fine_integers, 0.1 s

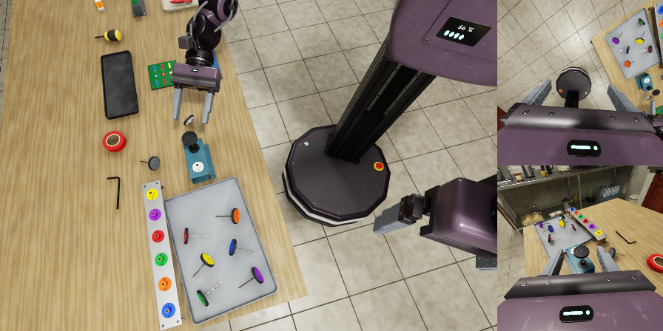R 330 -504 145, 91 16 -39, 17 -99 0, 64. L 510 -52 375, 0 0 -100, 0 -100 0, 110. Camera 618 -242 703, -36 -14 -92, -34 94 -1
32986,-50431,14467,-25313,-2164,-16747,6400,50960,-5156,37494,-31397,14,15,11000

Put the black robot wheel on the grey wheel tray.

34217,-50300,12793,-25315,-2175,-16758,6100,50980,-5160,37480,-31406,13,2,11000
